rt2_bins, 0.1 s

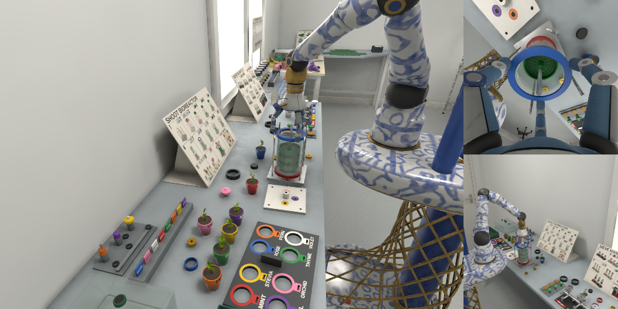R 392 76 185, -1 3 -100, 61 -79 -3, 102, tips 0 -61 147, 50 28 147, -51 29 146. Base. Camera 164 996 602, 40 -78 -48, -89 -45 -2

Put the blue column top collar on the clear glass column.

0 128 128 126 128 128 130 99 128 128 128 128 128 128 128 128 128 128 128 128
